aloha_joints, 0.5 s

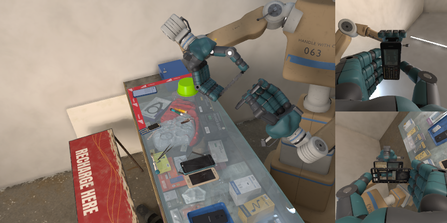R joints 49 56 85 -70 102 -65, 550 -263 435, 10 80 -59, 28 -60 -75, 112, tips 0 -71 180, 43 67 183, 14 67 183, -14 67 183, -43 67 183. L joints 42 -10 61 119 -77 163, 553 -169 388, -12 -82 56, 95 6 30, 49, tips 0 39 180, 43 -37 183, 14 -37 183, -14 -37 183, -43 -37 183. Torso joints 543. Camera 1428 85 1037, -65 -46 -61, -50 86 -12
[0.728, -0.175, 1.073, 2.078, -1.350, 2.838, 0.32, 0.000, 0.039, 0.180, 0.043, -0.037, 0.183, 0.014, -0.037, 0.183, -0.014, -0.037, 0.183, -0.043, -0.037, 0.183, 0.859, 0.978, 1.485, -1.218, 1.785, -1.139, 0.71, 0.000, -0.071, 0.180, 0.043, 0.067, 0.183, 0.014, 0.067, 0.183, -0.014, 0.067, 0.183, -0.043, 0.067, 0.183, 0.543]

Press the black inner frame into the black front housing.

[0.727, -0.176, 1.075, 2.075, -1.349, 2.839, 0.22, 0.000, 0.019, 0.176, 0.043, -0.027, 0.181, 0.014, -0.027, 0.181, -0.014, -0.027, 0.181, -0.043, -0.027, 0.181, 0.833, 0.913, 1.544, -1.256, 1.753, -1.104, 0.62, 0.000, -0.060, 0.181, 0.043, 0.063, 0.184, 0.014, 0.063, 0.184, -0.014, 0.063, 0.184, -0.043, 0.063, 0.184, 0.543]
